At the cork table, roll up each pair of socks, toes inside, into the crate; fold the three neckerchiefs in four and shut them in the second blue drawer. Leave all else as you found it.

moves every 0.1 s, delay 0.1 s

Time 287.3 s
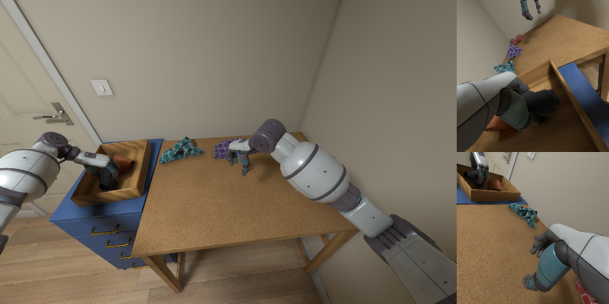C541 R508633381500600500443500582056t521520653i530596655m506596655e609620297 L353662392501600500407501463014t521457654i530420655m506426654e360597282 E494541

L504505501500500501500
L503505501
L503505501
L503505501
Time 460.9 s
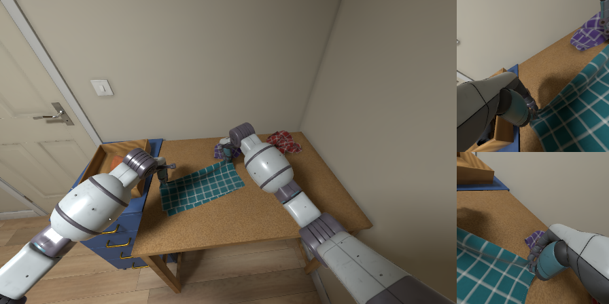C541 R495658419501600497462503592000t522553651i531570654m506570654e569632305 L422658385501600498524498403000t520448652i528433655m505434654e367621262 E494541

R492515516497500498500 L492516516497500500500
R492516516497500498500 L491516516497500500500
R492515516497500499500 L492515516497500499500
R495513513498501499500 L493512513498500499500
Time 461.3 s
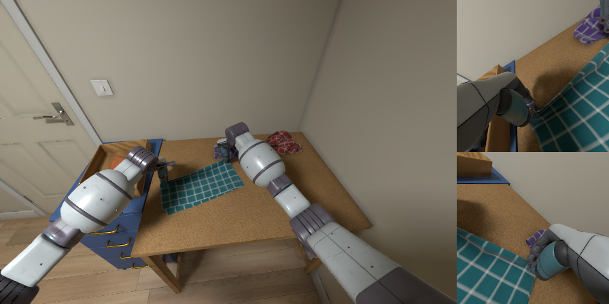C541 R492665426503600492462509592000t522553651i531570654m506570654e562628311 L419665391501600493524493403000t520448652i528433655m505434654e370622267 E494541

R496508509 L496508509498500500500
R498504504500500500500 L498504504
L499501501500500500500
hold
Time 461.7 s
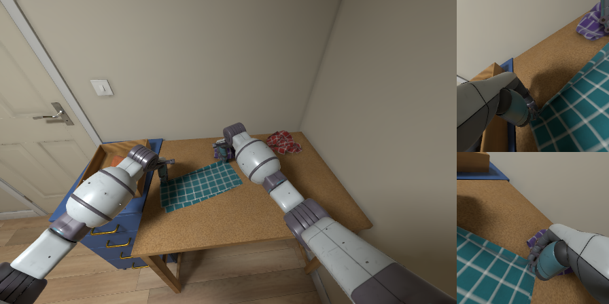C541 R490668429504599490462511592000t522553651i531570654m506570654e558625313 L418668395502599490524490403000t520448652i528433655m505434654e372622270 E494541

hold
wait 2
Rt502513495i499489496m500495498 Lt504479492i501517493m501506497
Rt501509497i499491497m500497498 L500500500t503489496i501510496m501502499
Rt501507498i499493498m500497499 Lt501501500i501500499m500498500
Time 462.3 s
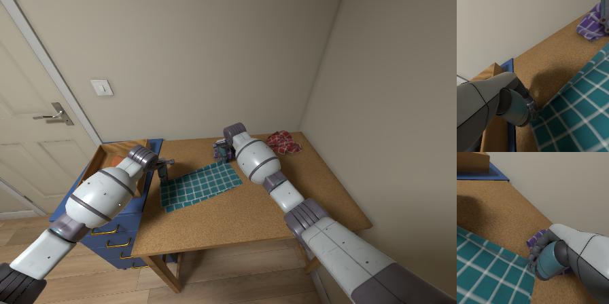C541 R490668429503599490462510592000t522553651i531570654m506570654e558625313 L417668395502600490524490403000t521448652i529433655m505434654e372622270 E494541

Rt501505498i499494498m500498499 Lt500507501i500496500m500496501
Rt501504499i499495498 Lt500507501i500496500m500495501
Rt501503499m500498499 Lt500506501i500496500
Rt501502500i500496499m500499500 Lt500502500i500498500m500499500
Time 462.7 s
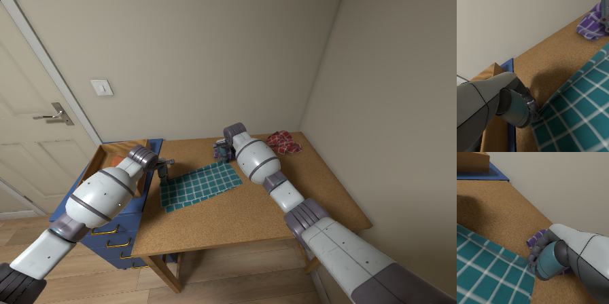C541 R491668429504599490462510592000t522552651i530570654m506570654e558625313 L417668395502600490524490403001t521453653i530431655m506431655e372622270 E494541

hold
Rt501501500i500497499 Lt501502500i500498500m500498500
Rt500497501i500499500m500501500 Lt500503500i500497500m500497500
Rt500493501i500502500m500503500
Rt500491502i500504501m500504501 Lt500502500
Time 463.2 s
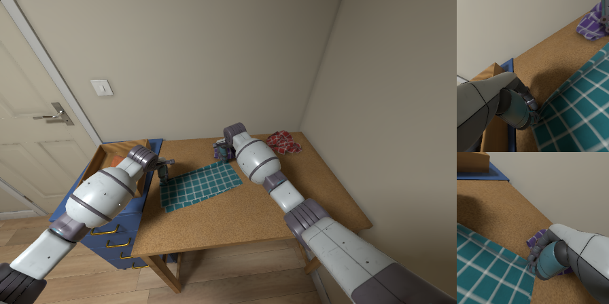C541 R491668429503599490462510592000t522551652i530570654m506570654e558625313 L417668395502600490524490403008t521456653i530428655m506428655e372622270 E494541

hold
Rm500502500
Rt500497500i500503500m500502500 Lt500503500i500497500m500497500
Rt500496500i500504500m500504500 Lt500504500m500496500
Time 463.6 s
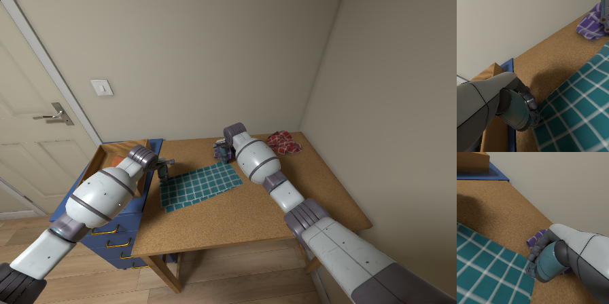C541 R490668429503599490462510592011t522542654i530574655m506574655e558625313 L417668395502600490524490403011t521458653i530426655m506426655e372622270 E494541

Lt500503500i500497500m500497500
hold
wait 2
Rt500498500i500502500m500502500 Lt500503500i500497500m500497500
Rt500496500i500503500m500503500 Lt500504500i500496500m500496500
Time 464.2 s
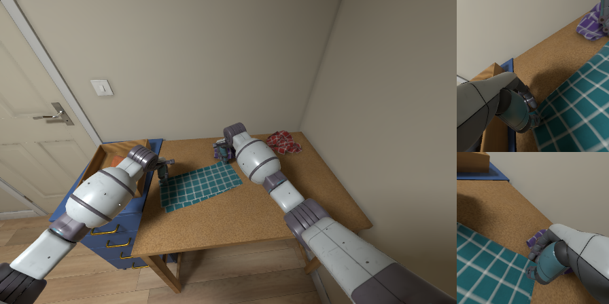C541 R490668429503599490462510592018t521539653i530577655m506578655e558625313 L417668395502600490524490403018t521461653i530423655m506423655e372622270 E494541

Rt500497500 Li500497500
hold
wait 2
R500493500t500498500i500502500m500502500 L500493500t501502500i500498500m500498500
R500480500t500497500m500503500 L500480500
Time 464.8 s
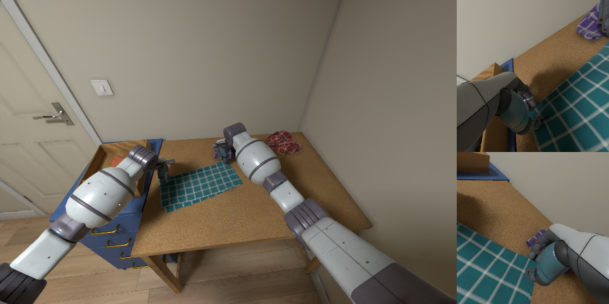C541 R490668429503599490462510592024t521536653i530580655m506580655e558625313 L417668395502600490524490403025t521465653i530420655m506419655e372622270 E494541

R500470500t500498500m500502500 L500472500t500502500i500497500m500498500
R501470499501500500500t500498500i500502500m500502500 L501479499t500502500
R504477497501500500500 L502492496m500499500
R508480496501500500500 L503498492499501500500
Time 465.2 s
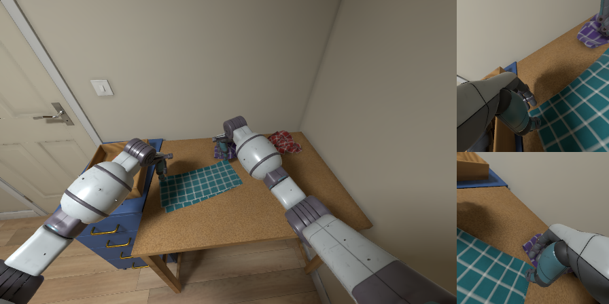C541 R491658429503600491462510592029t521533653i530582655m506583655e559623315 L417660395502600491524490403030t521467653i530417655m506417655e371620271 E494541

R512481493502499501500 L504499488
R517483490502499501500e522504494 L506500483
R522486486502500501500e526506491 L508500477499501499500e491500487
R526486484502500501500 L509499473e489499484
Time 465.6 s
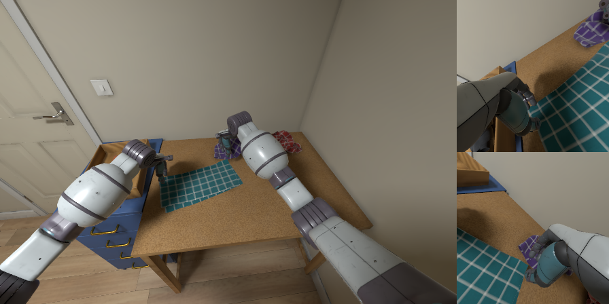C541 R495651426503600494462507592031t521533653i530584655m505584655e565624313 L419659390502599490523490403031t521468653i530416655m506416655e369620268 E494541

R530487482502500501500 L510500469
R535490480501500501500 L512502465499501500500
R539492477501499501500 L513501462
R542494476502499501500 L514500458499501500500
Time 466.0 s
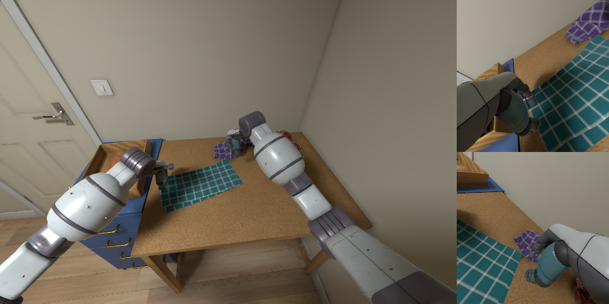C541 R507646419501600497462503592031t521533653i530584655m505584655e577628307 L423659377503599489522489403031t521468653i530416655m506416655e365621261 E494541

R540496476 L513502459
R532498481501500500500 L511502467499501500500
R521499488 L507501479
R510501495 L503501491
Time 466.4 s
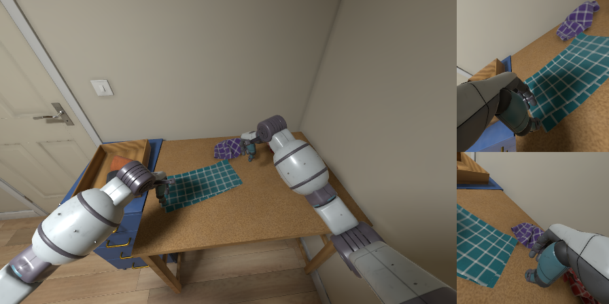C541 R522643410500600500461500592031t521533653i530584655m505584655e591631297 L428660362502599489521489403031t521468653i530416655m506416655e361622251 E494541

L501501498
hold
hold
L500502500
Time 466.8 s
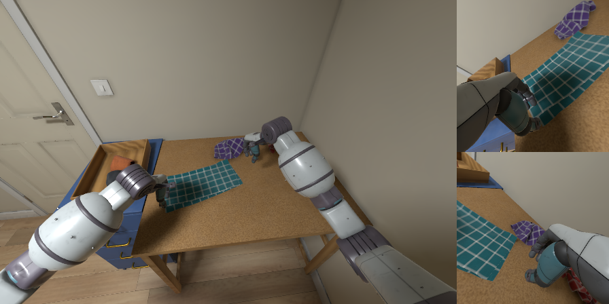C541 R525644408501600500461500592031t521533653i530584655m505584655e593631295 L429660359502599489520488403031t521468653i530416655m506416655e361622250 E494541

L501506500
L502509500
L502511500e500501499
L502511500
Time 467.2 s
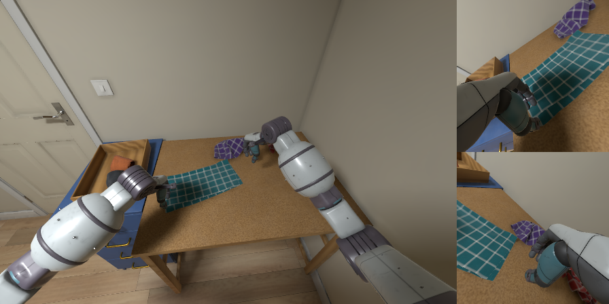C541 R525644408501600500461500592031t521533653i530584655m505584655e593631296 L429662359502599488520488403031t521468653i530416655m506416655e362623250 E494541

L501512500
L502511500500500499500
L502511499
L502509499
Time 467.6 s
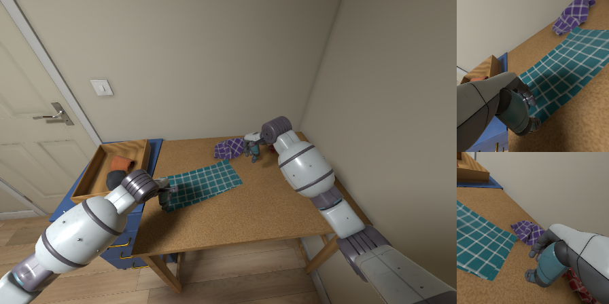C541 R525643408501600500461500592031t521533653i530584655m505584655e593631296 L430666359503599488520488403031t521468653i530416655m506416655e362623249 E494541

L501507500
L501504500
hold
hold
